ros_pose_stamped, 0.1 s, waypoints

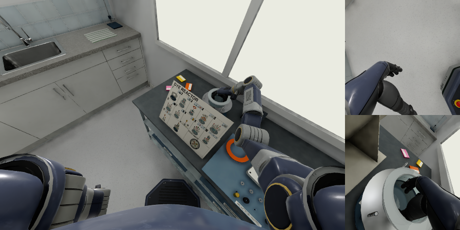R 649 -292 936, -3 -1 -100, 70 71 -3, 55, tips 13 24 125, 24 98 126, 6 90 127, -10 40 66, -22 39 60. L 29 467 574, -38 -44 -81, -38 -73 57, 96, tips 15 12 123, 21 -106 124, 4 -106 125, -13 -107 122, -28 -104 102. Base. Camera 106 2 1550, 57 2 -82, 4 -100 0
right_pose: {position: {x: 0.6493, y: -0.2923, z: 0.9365}, orientation: {x: -0.378, y: -0.926, z: 0.010, w: 0.010}}
right_gripper: {position: 0.0550}
right_thumb: {thumb_x: 0.0128, thumb_y: 0.0242, thumb_z: 0.1253}
right_index: {index_x: 0.0240, index_y: 0.0980, index_z: 0.1257}
right_middle: {middle_x: 0.0061, middle_y: 0.0903, middle_z: 0.1266}
right_ring: {ring_x: -0.0101, ring_y: 0.0400, ring_z: 0.0663}
right_little: {little_x: -0.0217, little_y: 0.0390, little_z: 0.0596}
left_pose: {position: {x: 0.0292, y: 0.4672, z: 0.5736}, orientation: {x: 0.919, y: -0.247, z: -0.134, w: 0.276}}
left_gripper: {position: 0.0960}
left_thumb: {thumb_x: 0.0151, thumb_y: 0.0120, thumb_z: 0.1231}
left_index: {index_x: 0.0211, index_y: -0.1057, index_z: 0.1242}
left_middle: {middle_x: 0.0040, middle_y: -0.1062, middle_z: 0.1253}
left_ring: {ring_x: -0.0125, ring_y: -0.1069, ring_z: 0.1215}
left_little: {little_x: -0.0281, little_y: -0.1044, little_z: 0.1022}
base: {forward: 0.0000, left: 0.0000, turn_left: 0.000}

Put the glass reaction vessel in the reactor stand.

right_pose: {position: {x: 0.6486, y: -0.2926, z: 0.9117}, orientation: {x: -0.383, y: -0.924, z: 0.008, w: 0.009}}
right_gripper: {position: 0.0960}
right_thumb: {thumb_x: 0.0169, thumb_y: -0.0151, thumb_z: 0.1201}
right_index: {index_x: 0.0239, index_y: 0.0981, index_z: 0.1257}
right_middle: {middle_x: 0.0052, middle_y: 0.1205, middle_z: 0.1168}
right_ring: {ring_x: -0.0097, ring_y: 0.0400, ring_z: 0.0663}
right_little: {little_x: -0.0212, little_y: 0.0390, little_z: 0.0594}
left_pose: {position: {x: 0.0290, y: 0.4681, z: 0.5736}, orientation: {x: 0.919, y: -0.245, z: -0.135, w: 0.279}}
base: {forward: 0.0001, left: -0.0004, turn_left: 0.001}
